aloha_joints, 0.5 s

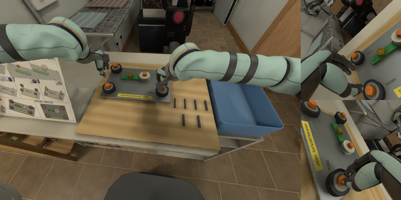R joints 94 44 -70 110 82 -84 86, 519 14 86, 0 0 -100, 87 50 0, 3, tips 12 31 104, 18 48 106, 3 44 104. L joints 106 84 -85 124 91 -85 104, 529 249 138, 0 0 -100, -98 -17 -1, 33, tips 13 -17 104, 18 -62 105, 3 -62 106. Torso joints 163. Base. Head 7 42. Camera 193 12 446, 56 9 -82, 12 -99 -3
[1.849, 1.474, -1.486, 2.157, 1.587, -1.478, 1.815, 0.41, 0.013, -0.017, 0.104, 0.018, -0.062, 0.105, 0.003, -0.062, 0.106, 1.643, 0.760, -1.221, 1.917, 1.429, -1.473, 1.494, 0.03, 0.012, 0.031, 0.104, 0.018, 0.048, 0.106, 0.003, 0.044, 0.104, 0.163, 0.000, 0.000, 0.000, 0.127, 0.730]

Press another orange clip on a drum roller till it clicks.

[1.851, 1.477, -1.485, 2.160, 1.589, -1.480, 1.816, 0.41, 0.013, -0.017, 0.104, 0.019, -0.062, 0.105, 0.003, -0.062, 0.106, 1.652, 0.771, -1.223, 1.919, 1.439, -1.469, 1.488, 0.37, 0.013, 0.019, 0.105, 0.018, 0.061, 0.106, 0.003, 0.060, 0.105, 0.164, 0.000, 0.000, 0.000, 0.127, 0.730]
